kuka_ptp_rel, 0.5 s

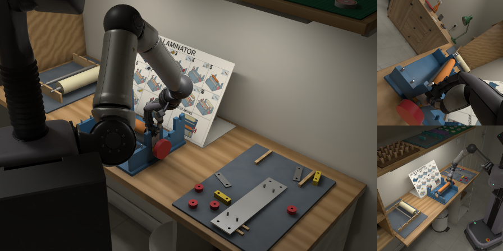R joints 141 12 -43 114 -99 54 42, 410 -346 983, 1 -1 -100, 85 53 0, 15, tips 13 26 104, 18 54 105, 4 54 105, -10 68 102. Torso joints 816. Base. Camera -782 -38 1779, 79 -28 -54, -32 -95 2

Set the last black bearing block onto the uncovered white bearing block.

PTP_REL {A1 -0.04, A2 0.45, A3 0.06, A4 -0.06, A5 0.16, A6 0.33, A7 -0.31}
GRIP(0.4)
